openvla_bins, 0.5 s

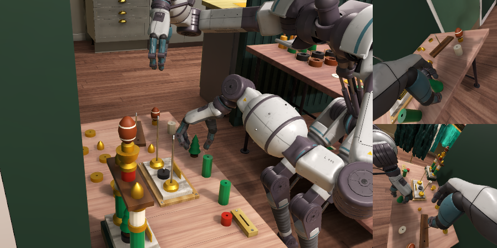R -89 -213 1254, -6 88 46, -18 45 -88, 47, tips 21 24 153, 34 91 155, 9 92 155. L 36 67 1266, -5 88 47, 99 10 -7, 46, tips 21 -25 153, 34 -92 155, 9 -91 154. Base. Camera 698, 6 -88 -47

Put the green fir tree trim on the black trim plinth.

128 128 128 128 128 128 101 128 128 128 128 128 128 128 128 128 128 129 128 128 128 128 80 128 125 128 128 133 129 128 133 127 128 128 128
